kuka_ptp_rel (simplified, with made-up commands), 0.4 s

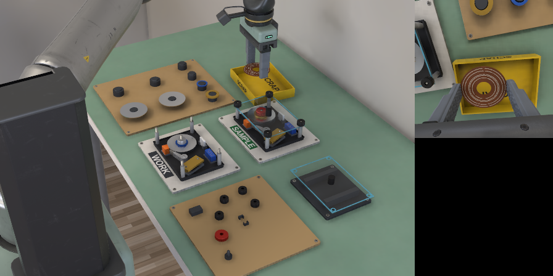R joints 50 65 -30 54 29 67 20, 353 -617 878, -1 0 -100, 99 -10 -1, 63. Torso joints 529. Base. Camera -770 95 1657, 71 -36 -60, -46 -89 -2

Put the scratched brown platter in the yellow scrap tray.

PTP_REL {A1 1.20, A2 3.67, A3 0.48, A4 -4.78, A5 0.26, A6 0.67, A7 1.05}
GRIP(54.9)
